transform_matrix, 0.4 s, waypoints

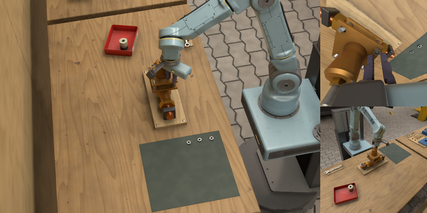R 499 -15 159, 5 -6 -100, -71 70 -8, 15. Base. Camera 693 1209 1480, -8 -64 -77, -98 18 -5
matrix: -0.707 -0.706 0.050 0.499 -0.707 0.704 -0.064 -0.015 0.010 -0.080 -0.997 0.159; gripper: 0.015
base: 0.000 0.000 0.000

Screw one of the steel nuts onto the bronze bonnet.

matrix: -0.707 -0.706 0.054 0.486 -0.708 0.704 -0.064 -0.019 0.008 -0.083 -0.996 0.158
